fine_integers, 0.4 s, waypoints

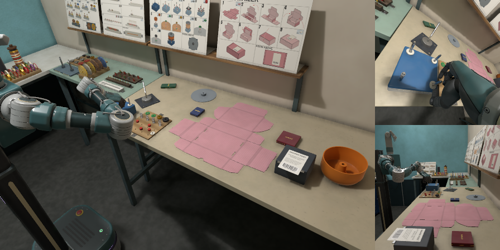R 476 -101 77, 1 0 -100, 94 -34 1, 19, tips 17 23 107, 17 71 108, 6 43 69, -10 41 60, -22 41 54. Base. Camera -199 -1174 834, 60 53 -60, 60 -79 -9
47565,-10105,7727,25697,17935,132,1887,1695,2294,10700,1676,7070,10825,636,4294,6949,-956,4140,6011,-2215,4095,5361,0,0,0

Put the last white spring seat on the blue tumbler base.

47503,-10206,11560,25582,18109,135,1959,1684,2291,10683,1652,7077,10743,636,4387,7431,-977,4069,6528,-2134,3895,5885,4,-14,-1
